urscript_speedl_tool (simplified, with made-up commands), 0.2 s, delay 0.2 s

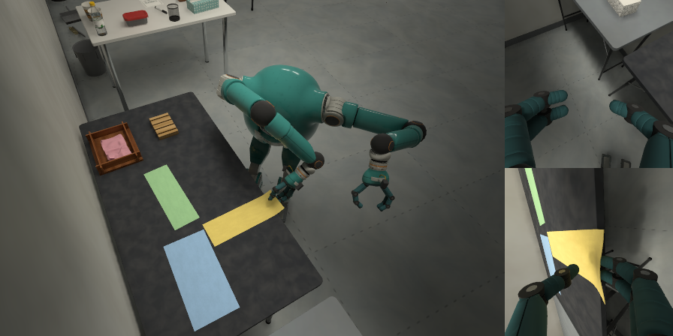R 138 1104 721, -67 64 -39, 57 77 29, 28, tips 0 -23 145, 12 23 146, -12 23 146. L 464 948 590, -3 82 -58, -100 0 6, 56, tips 0 37 134, 12 -36 136, -12 -36 136. Base. Camera 1136, 3 78 62, 100 -4 0

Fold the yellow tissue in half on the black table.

right: speedl(in_tool([0.001, -0.001, 0.009, -0.04, 0.00, 0.00]), a=5)
right: rq_move(221)
right: set_thumb([0.000, 0.012, 0.000])
right: set_index([0.000, -0.012, 0.000])
right: set_middle([0.000, -0.012, 0.000])
left: speedl(in_tool([0.000, 0.000, 0.000, 0.00, 0.00, 0.00]), a=5)
left: rq_move(143)
left: set_thumb([0.000, 0.000, 0.000])
left: set_index([0.000, 0.000, 0.000])
left: set_middle([0.000, 0.000, 0.000])
set_base([0.000, 0.000, 0.00])
